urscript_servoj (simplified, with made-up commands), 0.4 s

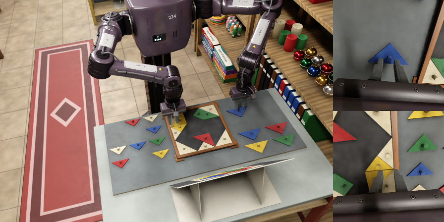R joints 95 24 -112 106 -70 -1 -4, 416 -66 70, 1 0 -100, -7 -100 0, 24. L joints 102 58 -124 110 -66 -2 -45, 424 283 55, 0 0 -100, -8 -100 0, 24. Torso joints 733. Base. Camera 1288 -332 1153, -65 17 -74, 31 95 -5
right: servoj([1.6647, 0.4164, -1.9488, 1.8536, -1.2214, -0.0221, -0.0779])
right: rq_move(199)
left: servoj([1.7763, 1.0166, -2.1563, 1.9235, -1.1460, -0.0398, -0.7795])
left: rq_move(199)
set_torso([0.733])
set_base([0.000, 0.000, 0.0000])

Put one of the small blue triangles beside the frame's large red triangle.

right: servoj([1.6953, 0.6722, -2.0314, 2.0344, -1.1860, -0.0894, -0.1723])
left: servoj([1.7740, 1.0161, -2.1575, 1.9204, -1.1433, -0.0403, -0.7822])
set_torso([0.734])
